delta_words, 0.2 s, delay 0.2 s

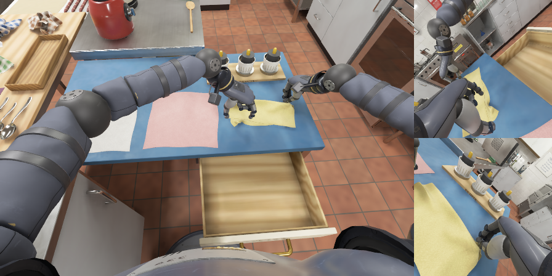R 306 547 508, 0 100 2, -25 -2 97, 0, tips 17 50 121, 24 55 125, 7 49 123, -10 43 56, -22 42 51. L 109 523 418, 1 100 0, -100 1 2, 43, tips 15 -7 125, 15 -87 126, 6 -44 74, -10 -40 66, -21 -39 59. Base. Head -5 58. Camera 1429, 0 85 53, 100 0 0

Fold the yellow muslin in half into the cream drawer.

Rt501515492i496487494m499494496r500500500l501500500 L right 7 down 11 away 1 ccw 1 close 25t501479498i501520498m500500498r500500498l500500500 B500500500
